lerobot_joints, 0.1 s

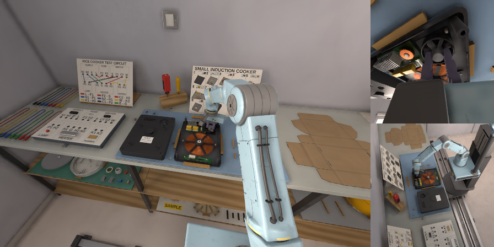R joints -16 42 -1 82 -17 66 10, 628 160 51, 0 0 -100, -23 -97 0, 20. Torso joints 404. Base. Camera 23 198 598, 74 12 -67, 16 -99 0
{"j1.pos": -16.1, "j2.pos": 41.9, "j3.pos": -0.7, "j4.pos": 81.8, "j5.pos": -17.2, "j6.pos": 66.1, "j7.pos": 10.4, "grip.pos": 28, "t1.pos": 403.8, "forward.pos": 0.0, "left.pos": 0.0, "turn_left.pos": 0.0}

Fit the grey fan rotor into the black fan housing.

{"j1.pos": -16.0, "j2.pos": 41.9, "j3.pos": -0.8, "j4.pos": 81.9, "j5.pos": -17.1, "j6.pos": 66.1, "j7.pos": 10.5, "grip.pos": 42, "t1.pos": 404.0, "forward.pos": 0.0, "left.pos": 0.0, "turn_left.pos": 0.0}
